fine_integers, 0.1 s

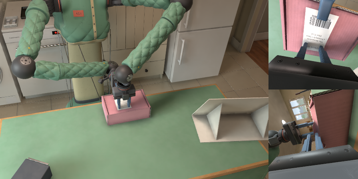R 710 76 98, 99 -3 -11, -11 0 -99, 14. L 803 74 91, 1 0 -100, 3 100 0, 40. Base. Camera 1786 -204 1092, -71 24 -66, 30 95 3
71007,7589,9766,-12745,13103,-11764,1368,80311,7448,9143,425,31332,7,4036,0,0,0

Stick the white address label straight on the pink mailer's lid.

68342,7101,9999,-12897,12905,-11583,1406,80261,7465,8659,421,31385,0,4043,0,-5,2
